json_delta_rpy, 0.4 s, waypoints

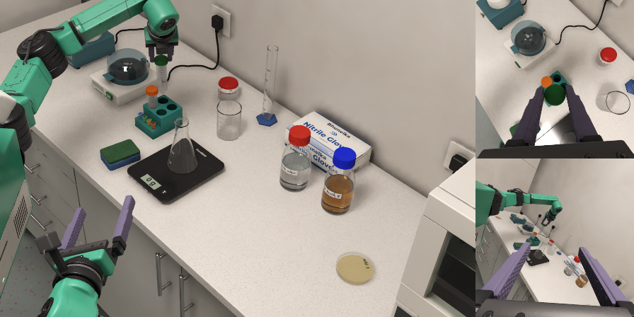R 324 -71 1352, 5 100 -7, 92 -2 39, 80. L 325 672 1164, -10 51 -86, 98 19 0, 35. Camera 533 -827 2145, 0 75 -66, 100 3 4

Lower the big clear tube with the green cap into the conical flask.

{"right": {"position": {"x": 0.5, "y": -0.6, "z": -0.2}, "rotation": {"roll": 0.1, "pitch": 0.0, "yaw": 0.0}}, "left": {"position": {"x": 41.5, "y": -96.3, "z": 44.9}, "rotation": {"roll": -0.4, "pitch": 0.2, "yaw": -20.6}, "grip": 0.36}}
